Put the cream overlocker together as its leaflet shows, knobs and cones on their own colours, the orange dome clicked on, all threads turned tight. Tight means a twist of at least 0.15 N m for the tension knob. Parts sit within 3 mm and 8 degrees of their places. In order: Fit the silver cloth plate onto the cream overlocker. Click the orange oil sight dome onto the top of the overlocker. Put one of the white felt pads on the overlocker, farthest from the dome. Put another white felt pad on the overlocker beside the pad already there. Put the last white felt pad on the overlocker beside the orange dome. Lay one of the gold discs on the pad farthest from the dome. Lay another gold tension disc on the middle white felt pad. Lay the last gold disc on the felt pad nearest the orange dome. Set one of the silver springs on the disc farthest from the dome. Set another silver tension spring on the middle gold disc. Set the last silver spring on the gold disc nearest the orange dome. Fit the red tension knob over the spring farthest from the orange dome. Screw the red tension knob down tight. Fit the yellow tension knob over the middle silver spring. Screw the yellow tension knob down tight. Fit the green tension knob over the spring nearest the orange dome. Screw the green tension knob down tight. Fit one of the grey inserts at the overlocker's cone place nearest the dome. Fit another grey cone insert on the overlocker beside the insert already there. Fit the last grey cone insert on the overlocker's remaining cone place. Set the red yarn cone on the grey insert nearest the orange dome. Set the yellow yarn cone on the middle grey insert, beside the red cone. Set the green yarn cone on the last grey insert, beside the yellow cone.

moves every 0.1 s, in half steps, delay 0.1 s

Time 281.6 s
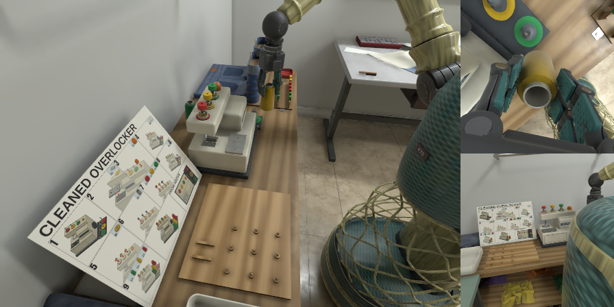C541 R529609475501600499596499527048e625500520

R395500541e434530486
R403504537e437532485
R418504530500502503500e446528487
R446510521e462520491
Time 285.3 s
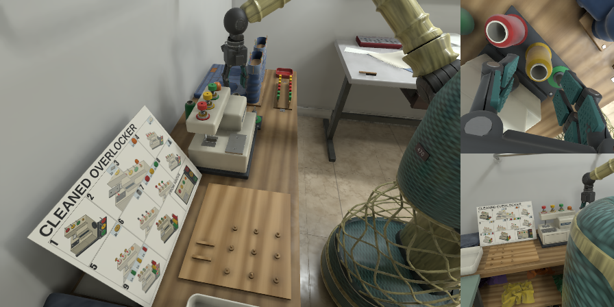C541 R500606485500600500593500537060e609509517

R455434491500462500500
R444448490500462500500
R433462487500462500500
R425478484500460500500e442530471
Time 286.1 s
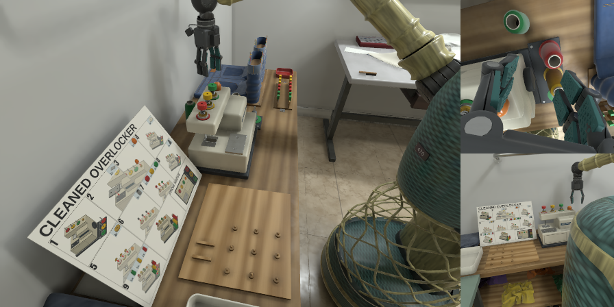C541 R472592479501600500558500582060e588519505

R424524486500462503500e435550460
R432538486502462501500e439556465
R442552489502464501500
R459568493499468502500
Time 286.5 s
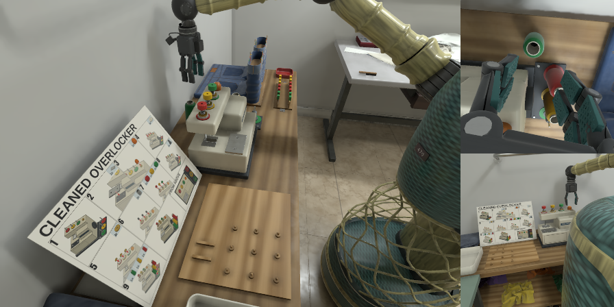C541 R458600477501600500533500594060e575531497

R473576496499474502500
R487566498500484503500
R497548498
R502522497
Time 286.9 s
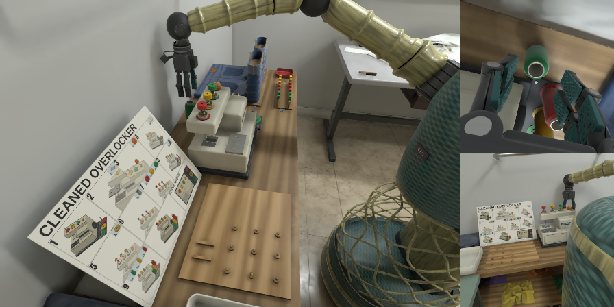C541 R454614476500600500520500598060e571538496

hold
hold
R500500500
R500504500500500500508
R501522498
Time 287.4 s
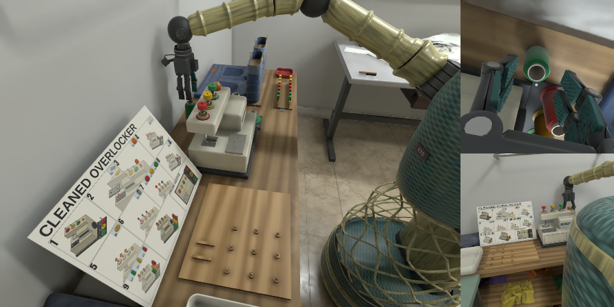C541 R454615476500600500521500598063e571538496

R502542497e494520508
R501560498e491528509
R500566500e491528506
R500556500e492522504
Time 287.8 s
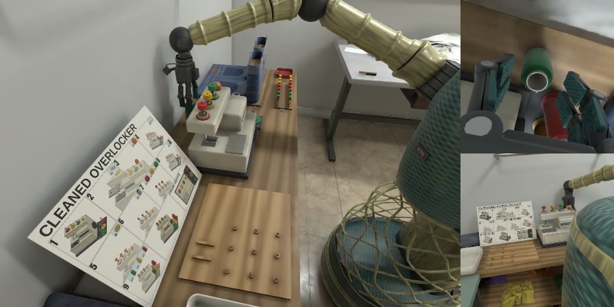C541 R454626476500600500521500598068e569543497

R501538498e495516504
R501516498
R503504500
hold
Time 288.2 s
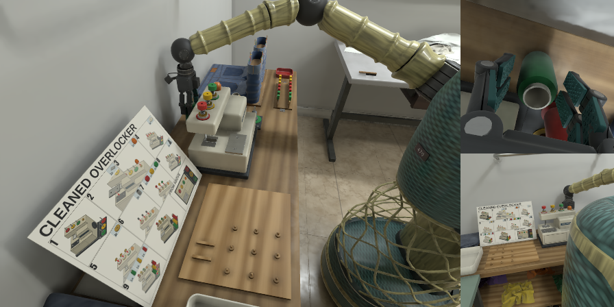C541 R454632476500600500521500598068e569545498

hold
R500500500500500500475
hold
hold
R501498498
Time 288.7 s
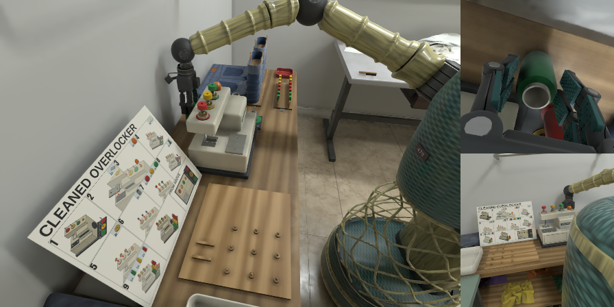C541 R454632476500600500521500598048e569545498

R501496498
R501480498500500500495
R500462500
R500436503500502500500
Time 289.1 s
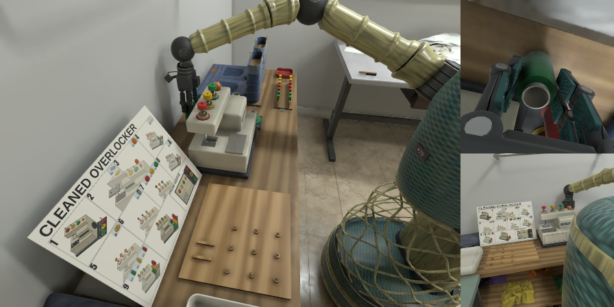C541 R454628476500600500521500598048e569543498

R503418510
R507406525500504500500e517468507
R508404540501508498500e524472512
R511408554501508498500e522472513
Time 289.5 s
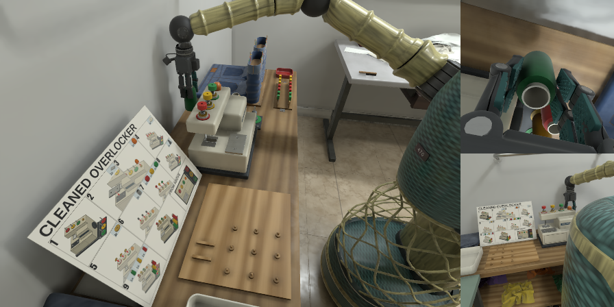C541 R455609481500600500524500597048e573536499

R514416554500508500500e524472514
R530430541500506500500e534466524
R549446524500506500500e546460535
R575460511500508500500e568448550
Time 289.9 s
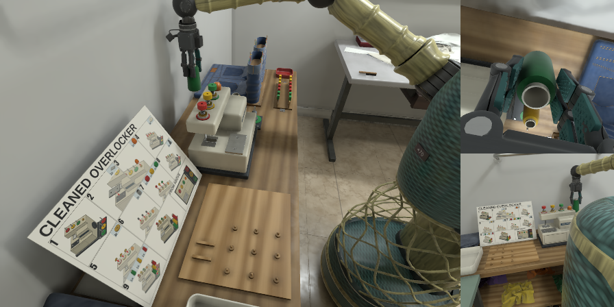C541 R462595490500600500529500596048e581529504

R597474497501508498500e581448559
R608482488501508498500e588452559
R609490481498508499500e586458555
R608496478498508499500e584464551
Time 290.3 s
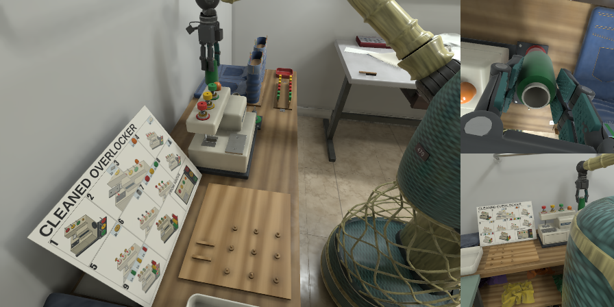C541 R483591489499600500535500594048e599518517

R609498477500508497500e580470546
R609506477500508497500e578478542
R607514477500510497500e575484540
R602530476500510497500e567492540
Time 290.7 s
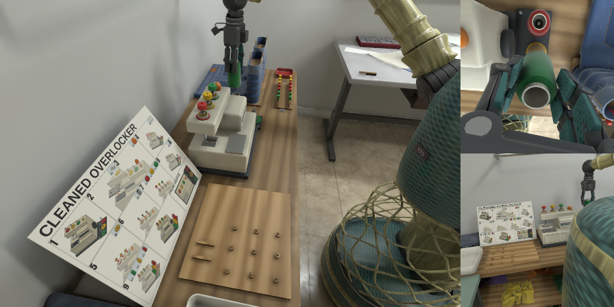C541 R506592485499600500541500591048e617513527

R594544478498508499500e557502537
R572562485498506499500e537510528
R549572490500504497500e515516520
R525564493e498514510
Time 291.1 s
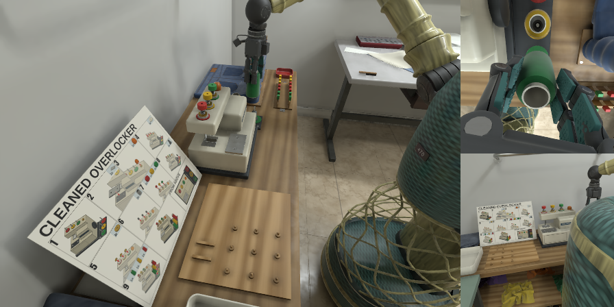C541 R522605482500600500545500589048e625514533

R510544497e494510505
R503520500e495506504
hold
hold
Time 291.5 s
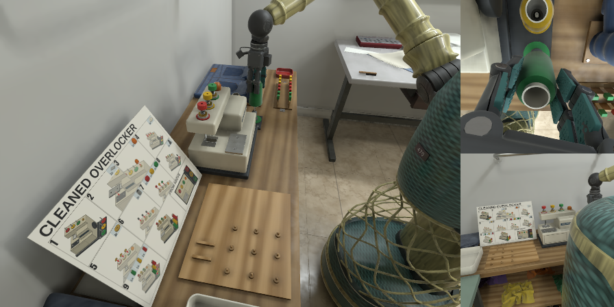C541 R523611481500600500545500589048e624516534

hold
hold
R500498497
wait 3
R500504500
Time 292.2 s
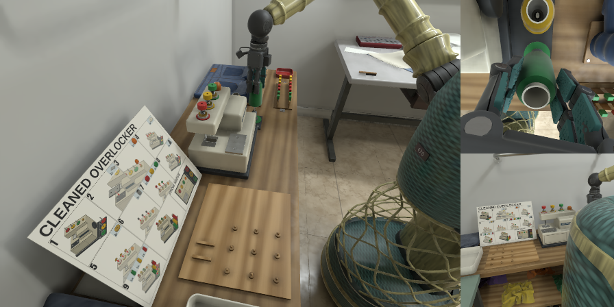C541 R523611481501600500545500589048e624516534

R498512499
R498514499
R500512497
R501516498
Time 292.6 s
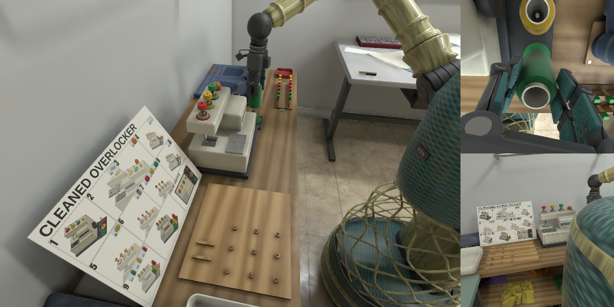C541 R523614481501600500545500589048e623516534

R501526498
R501536498e489514505
R500542500e488518506
R500542500
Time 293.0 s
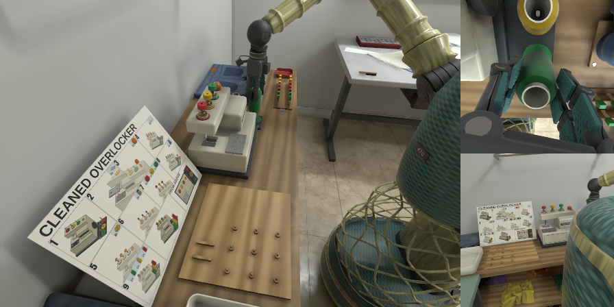C541 R523621481501600500545500589048e620519534

R501536498
R501528498
R501518498
R500508500
